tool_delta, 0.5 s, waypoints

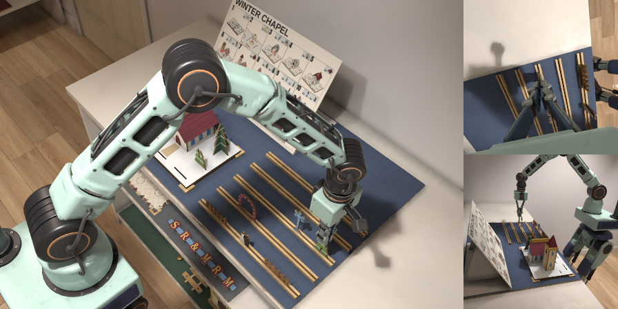R 217 997 580, 0 100 0, -75 0 -66, 3. Base. Camera 1914, 0 77 64, 100 0 0

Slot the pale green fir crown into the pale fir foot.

R497504465500500495497 B500500500
